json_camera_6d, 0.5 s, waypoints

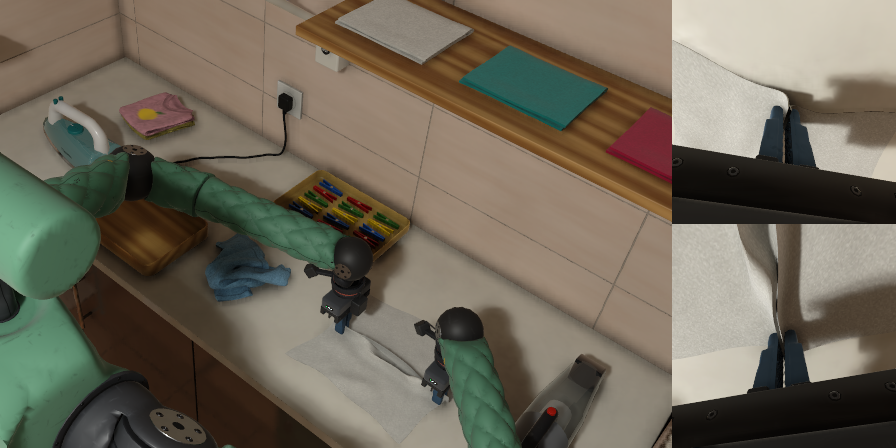R 210 349 1599, -9 73 68, 62 -49 61, 4. L 13 221 1711, -8 73 68, 62 -49 61, 5. Base. Camera 1340, 8 -73 -68
{"right": {"position": [0.210, 0.349, 1.599], "rotation": [-0.776, -0.477, 0.412, 0.625, -0.493, 0.605], "gripper": 0.004}, "left": {"position": [0.013, 0.221, 1.711], "rotation": [-0.777, -0.471, 0.418, 0.625, -0.491, 0.607], "gripper": 0.005}, "base": [0.000, 0.000, 0.000]}

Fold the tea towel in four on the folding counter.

{"right": {"position": [0.215, 0.313, 1.564], "rotation": [-0.776, -0.476, 0.413, 0.625, -0.493, 0.605], "gripper": 0.007}, "left": {"position": [0.016, 0.185, 1.677], "rotation": [-0.776, -0.473, 0.417, 0.625, -0.491, 0.607], "gripper": 0.000}, "base": [0.000, 0.000, 0.000]}
